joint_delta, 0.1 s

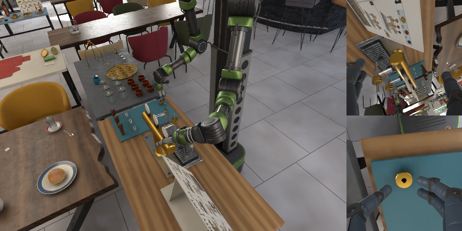R joints -1 -23 102 -38 -87 -77, 288 -279 50, 0 3 -100, 13 99 3, 42, tips 0 -30 145, 12 29 146, -12 29 146. L joints 34 22 83 65 -91 133, 584 359 293, 7 -54 -84, 83 -44 35, 126, tips 0 75 146, 12 -74 147, -12 -74 147. Torso joints 755. Base. Camera 893 893 1003, -39 -65 -66, -82 57 -8

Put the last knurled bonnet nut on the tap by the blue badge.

R499502489499507505499t500500500i500500500m500500500 Lt500500499i500500500m500499500 B500500500
